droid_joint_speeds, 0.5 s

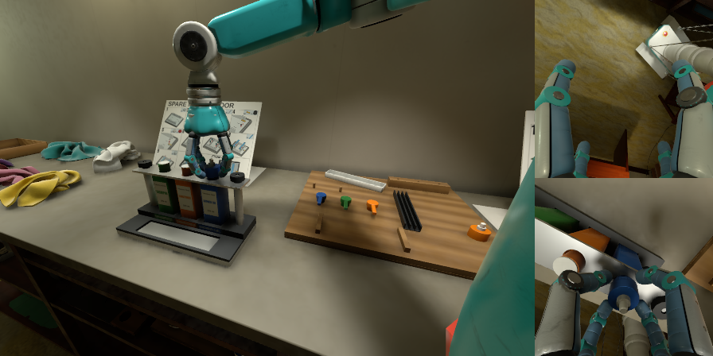R joints 86 59 -91 90 98 -73 -143, 510 -280 956, 0 0 -100, -99 -16 0, 40, tips 0 -27 123, 27 0 123, 0 27 123, -27 0 123. L joints 88 78 -45 115 -61 114 -25, 347 300 1220, 0 0 -100, 0 -100 0, 126, tips 0 73 123, 73 0 123, 0 -73 123, -73 0 123. Torso joints 481. Base. Head -46 23. Camera 141 -66 1111, 64 -66 -39, -72 -70 0

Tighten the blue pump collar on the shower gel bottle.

[-0.03, 0.00, 0.04, 0.00, -0.02, -0.03, -0.46, 0.69, 0.000, 0.000, 0.000, -0.003, 0.000, 0.000, 0.000, -0.004, 0.000, 0.004, 0.000, 0.000, 0.00, 0.00, 0.00, 0.00, 0.00, 0.00, 0.00, 0.00, 0.000, 0.000, 0.000, 0.000, 0.000, 0.000, 0.000, 0.000, 0.000, 0.000, 0.000, 0.000, 0.000, 0.000, 0.000, 0.000, 0.00, 0.00]
